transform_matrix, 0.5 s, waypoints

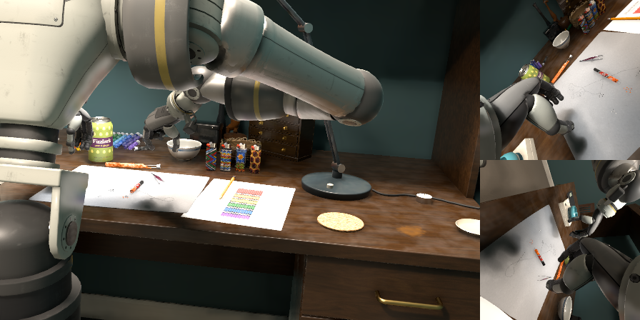R 532 -68 127, 53 -2 -85, 3 100 0, 25, tips 13 13 105, 13 66 106, 5 36 62, -8 34 56, -18 33 50. L 553 136 104, -6 1 -100, -99 16 7, 42, tips 13 -12 104, 18 -66 106, 3 -67 106, -10 -67 102, -23 -69 92. Camera -557 -346 425, 96 9 -27, 11 -99 6
right matrix: -0.849 0.028 0.528 0.532 0.022 1.000 -0.017 -0.068 -0.528 -0.003 -0.849 0.127; gripper: 0.025; thumb: 0.013 0.013 0.105; index: 0.013 0.066 0.106; middle: 0.005 0.036 0.062; ring: -0.008 0.034 0.056; little: -0.018 0.033 0.050
left matrix: -0.158 -0.985 -0.065 0.553 -0.987 0.158 0.010 0.136 0.000 0.065 -0.998 0.104; gripper: 0.042; thumb: 0.013 -0.012 0.104; index: 0.018 -0.066 0.106; middle: 0.003 -0.067 0.106; ring: -0.010 -0.067 0.102; little: -0.023 -0.069 0.092

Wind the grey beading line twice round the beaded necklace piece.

done
